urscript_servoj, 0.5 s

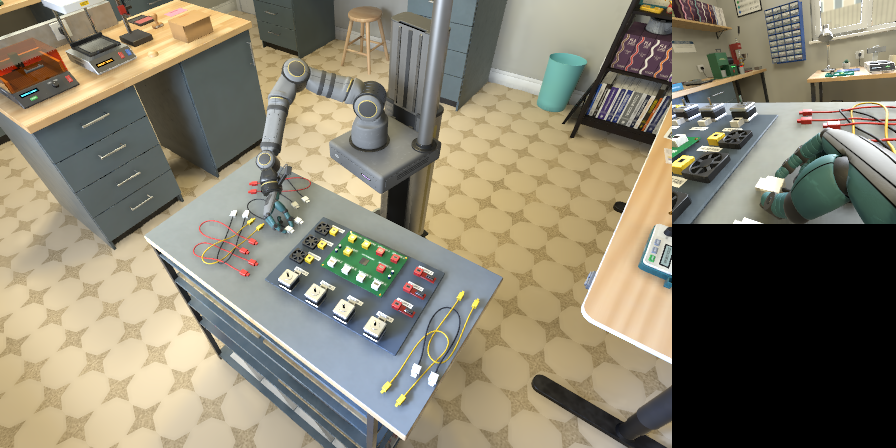R joints 51 66 61 103 23 18 -37, 532 159 870, -19 77 -61, 97 24 0, 8, tips 14 26 105, 13 56 105, 5 37 62. Torso joints 510. Base. Camera 897 917 1758, -40 -55 -73, -78 63 -5
servoj([0.8835, 1.1472, 1.0710, 1.7928, 0.3936, 0.3131, -0.6397])
rq_move(229)
set_thumb([0.014, 0.026, 0.105])
set_index([0.013, 0.056, 0.105])
set_middle([0.005, 0.037, 0.062])
set_torso([0.510])
set_base([0.000, 0.000, 0.0000])

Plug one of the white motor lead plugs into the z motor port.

servoj([0.8804, 1.1474, 1.0658, 1.7920, 0.3925, 0.3141, -0.6383])
rq_move(255)
set_thumb([0.014, 0.039, 0.100])
set_index([0.014, 0.043, 0.101])
set_middle([0.005, 0.037, 0.060])
set_base([0.000, 0.000, -0.0001])
